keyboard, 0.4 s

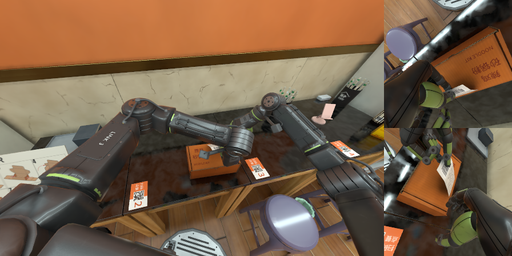R 231 474 417, 17 98 12, -99 17 3, 62, tips 15 8 125, 21 86 125, 4 85 125, -12 86 122, -27 88 109. L 126 461 338, -9 51 86, -28 -84 47, 0, tips 15 -40 125, 17 -49 125, 6 -45 63, -10 -43 56, -22 -42 51. Base. Camera 614, 0 70 72, 100 0 0

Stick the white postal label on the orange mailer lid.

R> a67 f26 s10 L> f16 s8 index 0 -1 0
